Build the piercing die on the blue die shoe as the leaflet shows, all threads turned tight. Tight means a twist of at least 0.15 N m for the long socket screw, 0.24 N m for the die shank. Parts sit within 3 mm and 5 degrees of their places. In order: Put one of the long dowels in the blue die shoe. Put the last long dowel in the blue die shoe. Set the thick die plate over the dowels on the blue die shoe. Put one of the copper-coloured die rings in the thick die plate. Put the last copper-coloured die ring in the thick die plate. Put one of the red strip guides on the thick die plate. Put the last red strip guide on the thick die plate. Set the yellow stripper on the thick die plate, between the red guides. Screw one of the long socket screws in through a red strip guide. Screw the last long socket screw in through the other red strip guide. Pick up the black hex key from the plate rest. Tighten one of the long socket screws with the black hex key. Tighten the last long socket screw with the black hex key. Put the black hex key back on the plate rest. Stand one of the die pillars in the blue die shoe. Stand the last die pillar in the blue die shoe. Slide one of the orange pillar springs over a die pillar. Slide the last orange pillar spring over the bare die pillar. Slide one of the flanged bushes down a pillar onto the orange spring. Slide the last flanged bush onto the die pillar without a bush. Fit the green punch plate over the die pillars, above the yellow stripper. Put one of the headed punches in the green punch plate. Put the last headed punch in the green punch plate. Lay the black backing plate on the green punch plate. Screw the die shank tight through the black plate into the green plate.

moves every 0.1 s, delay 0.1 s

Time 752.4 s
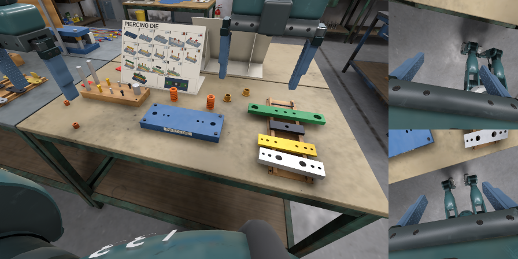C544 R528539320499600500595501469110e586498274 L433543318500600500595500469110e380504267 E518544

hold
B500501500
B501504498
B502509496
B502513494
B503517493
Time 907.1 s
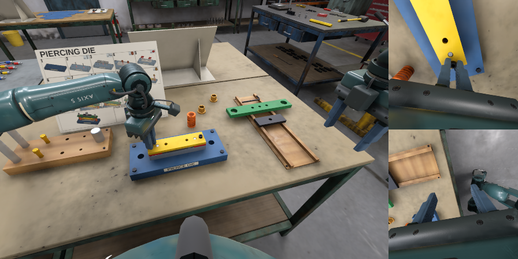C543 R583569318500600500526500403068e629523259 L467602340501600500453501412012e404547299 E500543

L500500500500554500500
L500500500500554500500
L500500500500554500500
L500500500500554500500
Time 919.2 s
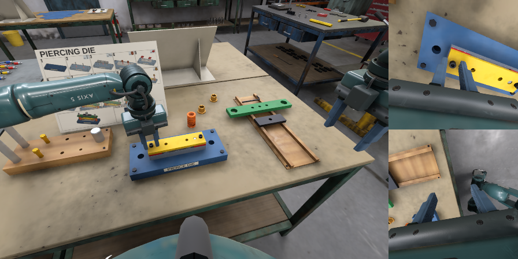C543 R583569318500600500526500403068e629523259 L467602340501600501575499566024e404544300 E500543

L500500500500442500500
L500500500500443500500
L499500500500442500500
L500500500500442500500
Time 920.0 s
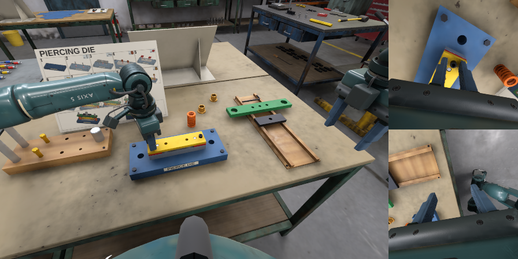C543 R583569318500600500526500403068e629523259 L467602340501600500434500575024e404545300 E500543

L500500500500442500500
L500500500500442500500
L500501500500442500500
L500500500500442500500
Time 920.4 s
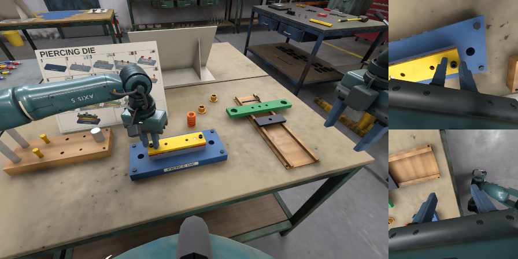C543 R583569318500600500526500403068e629523259 L467603340501600500400501491024e404546299 E500543

L500500500500442500500
L500500500500442500500e500500500
L500500500500443500500
L500500500500443500500
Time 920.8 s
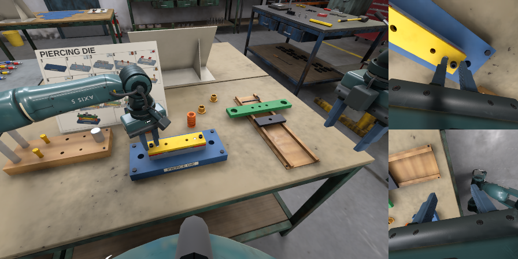C543 R583569318500600500526500403068e629523259 L467603340501600501432501427024e404547299 E500543

L500500499499442500500
L500500500500442500500
L500500500500442500500e500500500
L500500500500455500500
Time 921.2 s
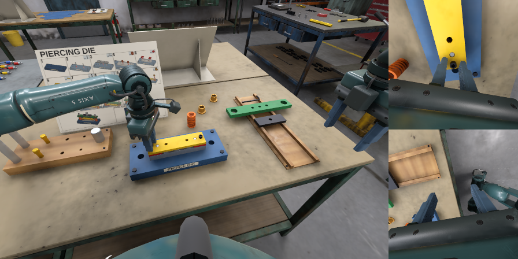C543 R583569318500600500526500403068e629523259 L467603340501600501509500400024e404548299 E500543

L500500500500477500500
hold
hold
hold
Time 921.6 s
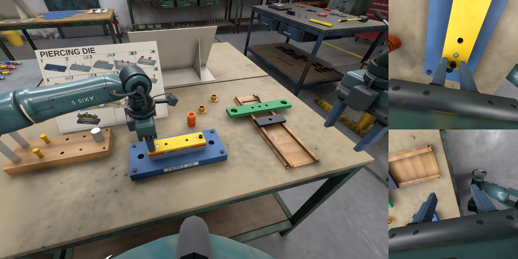C543 R583570318500600500526500403068e629523259 L467603340501600501529500404024e404548299 E500543

L500500500500500500476
hold
hold
hold
hold
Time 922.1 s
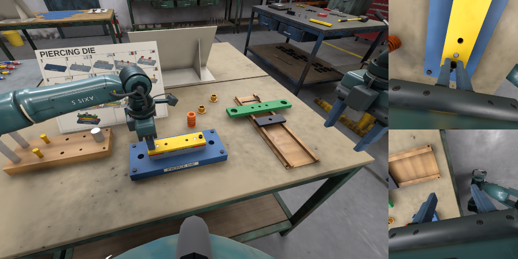C543 R583570318500600500526500403068e629523259 L467603340501600501529500404012e404548299 E500543

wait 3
L500500500500512500500
L500500500500535500500
L500500500500552500500
L500500500500557500500
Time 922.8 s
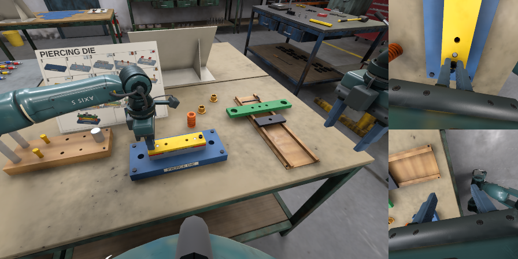C543 R583570318500600500526500403068e629523259 L467603340501600501497501400012e404548299 E500543

L500500500500557500500
L500500500500558500500
L500500500500558500500
L500500500500558500500
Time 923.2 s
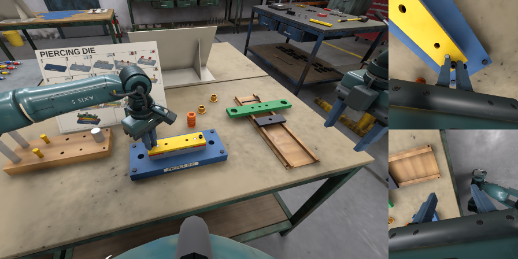C543 R583569318500600500526500403068e629523259 L467603340501600500424501435012e404547299 E500543

L500500500500558500500
L500500500500558500500
L501500500501558500500e499495500
L501500500501558500500
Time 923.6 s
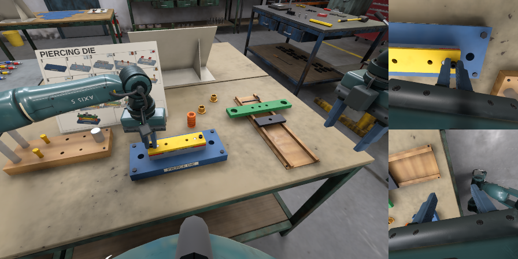C543 R583569318500600500526500403068e629523259 L467603340501600500401501512012e404546299 E500543

L501500500500558500500
L501500500500558500500
L501500500500558500500
L501500500500558500500
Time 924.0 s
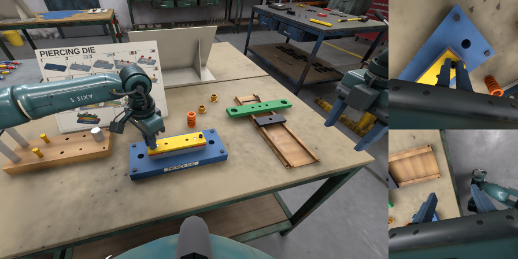C543 R583569318500600500526500403068e629523259 L467603340501600500443500582012e404545299 E500543

L501500500500558500500
L501500500500558500500
L501500500500558500500
L501500500500558500500
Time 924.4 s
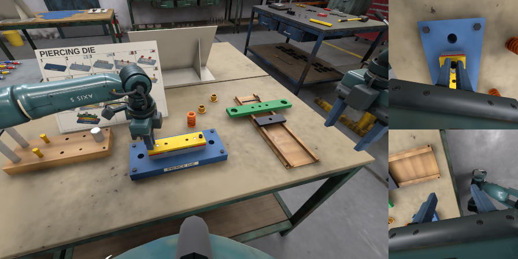C543 R583569318500600500526500403068e629523259 L467603340501600500523499597012e404545299 E500543

L501500500500558500500e500497500
L501500500500559500500
L501500500500558500500
L501500500500558500500
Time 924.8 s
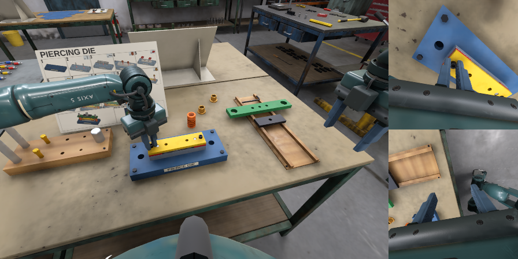C543 R583570318500600500526500403068e629523259 L467604340501600500588499548012e404545300 E500543

L501500500500558500500
L501500500500558500500
L501500500500558500500
L501500500500558500500
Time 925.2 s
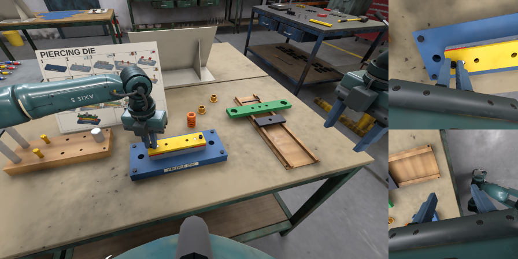C543 R583570318500600500526500403068e629523259 L467604340501600500595499468012e404544300 E500543

L500500500500546500500
L500500500500524500500
hold
hold
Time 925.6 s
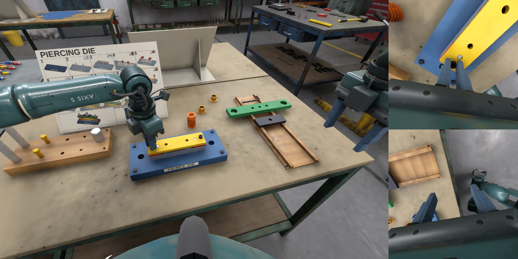C543 R583570318500600500526500403068e629523259 L467604340501600500566500425012e404544300 E500543

L501500500500500500512
hold
hold
hold
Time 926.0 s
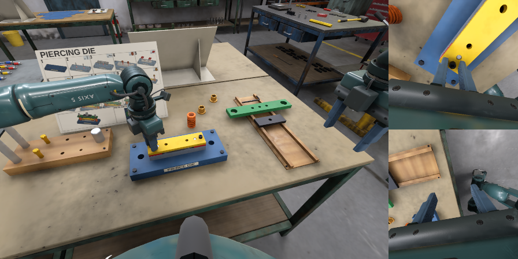C543 R583570318500600500526500403068e629523259 L467603340501600500566500425024e404544300 E500543

L499500500500496500500
L499500500500477500500e498498499
L500500500500456500500
L500500500500444500500
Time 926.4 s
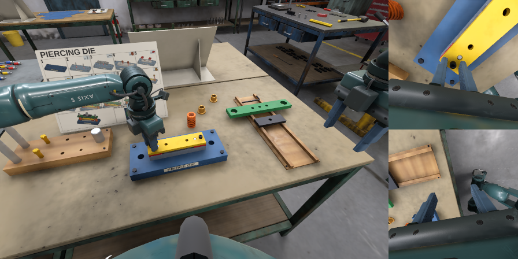C543 R583570318500600500526500403068e629523259 L467603340501600500581500441024e404544300 E500543

L500500500500442499500
L500501500500442499500
L500501500500443500500e500500500
L501500499500443500500
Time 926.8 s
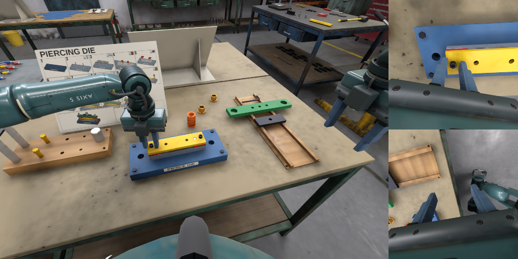C543 R583569318500600500526500403068e629523259 L467603340502600501598498520024e404544299 E500543

L501500499500442500500
L500500500500442500500
L500500500500442500500
L500500500500442499500e500500500
